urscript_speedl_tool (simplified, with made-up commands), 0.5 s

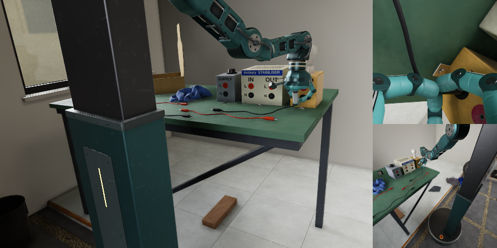R 434 271 1052, 29 86 41, 50 -50 70, 0, tips 0 -4 132, 8 5 140, -9 5 140. Base. Camera 305, -2 30 95, 100 8 0

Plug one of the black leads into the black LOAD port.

speedl(in_tool([0.000, 0.033, 0.020, 0.00, 0.00, 0.00]), a=5)
rq_move(248)
set_thumb([0.000, 0.004, -0.003])
set_index([-0.007, -0.003, -0.007])
set_middle([0.007, -0.003, -0.007])
set_base([-0.001, 0.000, -0.002])
